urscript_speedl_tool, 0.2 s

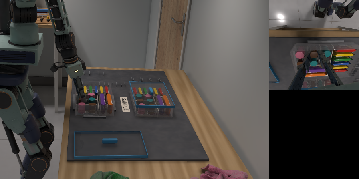R -180 749 1567, 25 96 11, -39 0 92, 30. Base. Camera 822, 3 41 91, 100 -8 0

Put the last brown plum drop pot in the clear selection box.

speedl(in_tool([0.002, 0.000, 0.003, 0.00, 0.00, 0.00]), a=5)
rq_move(171)
set_base([0.000, 0.000, 0.00])
